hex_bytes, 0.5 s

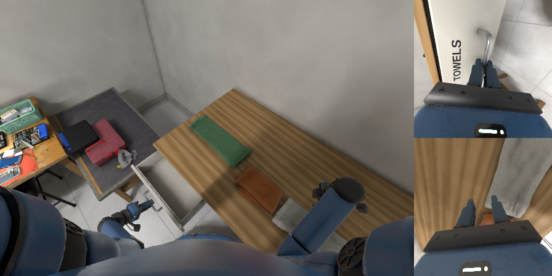R 459 720 193, 16 98 12, -33 17 -93, 38. L -311 957 240, 60 56 58, -40 83 -39, 12. Base. Head 3 54. Camera 1652, 0 81 58, 100 0 0

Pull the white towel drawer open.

8008008008008008009937FE86B763800800800FF4800800800800800
